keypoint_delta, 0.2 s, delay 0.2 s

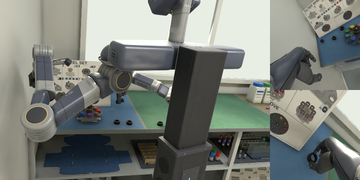R -44 564 1436, 0 100 0, -24 0 97, 16, tips 15 24 124, 15 67 125, 7 43 70, -10 40 62, -21 39 56. L -367 397 982, 0 100 -1, 47 0 -88, 26, tips 15 -18 125, 15 -75 125, 7 -43 74, -10 -40 66, -22 -39 60. Base. Camera 613, 4 32 95, 99 -11 0

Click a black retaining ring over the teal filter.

R460419454502499516497499483t501514497i502487496m500500496r500501496l500500497 L500500500t500500500i500501500m500500500r500500500l500500499 B500500500
